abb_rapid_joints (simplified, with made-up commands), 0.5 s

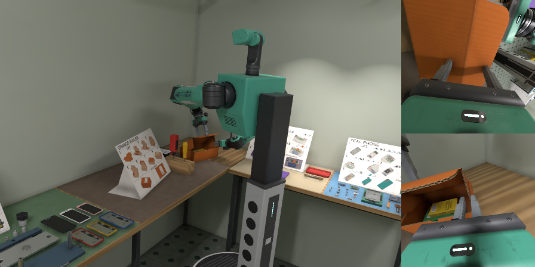R joints 43 54 -101 111 -43 -70 120, 536 -269 105, 96 -1 -28, -3 -100 -5, 14. L joints 82 -11 -110 50 116 -83 -32, 558 -147 177, -40 -1 -91, -91 -2 40, 76. Torso joints 842. Base. Camera -1085 1370 801, 71 -65 -26, -66 -75 7
T_ROB_R: MoveAbsJ [43.1,53.9,-101.4,111.4,-42.8,-69.9,120.3], v10, fine, tool0;
T_ROB_R: g_MoveTo 13.9;
T_ROB_L: MoveAbsJ [81.7,-10.9,-109.6,50.4,116.4,-82.6,-32.1], v10, fine, tool0;
T_ROB_L: g_MoveTo 76.3;
Set_torso [842.4];
Set_base [0.0,0.0,0.0];

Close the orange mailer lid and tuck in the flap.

T_ROB_R: MoveAbsJ [52.7,66.2,-101.5,119.0,-23.6,-54.4,113.3], v150, fine, tool0;
T_ROB_R: g_MoveTo 30.2;
T_ROB_L: MoveAbsJ [81.7,-10.9,-109.7,50.3,116.4,-82.6,-32.2], v10, fine, tool0;
T_ROB_L: g_MoveTo 76.2;
Set_base [-0.1,-0.1,0.0];
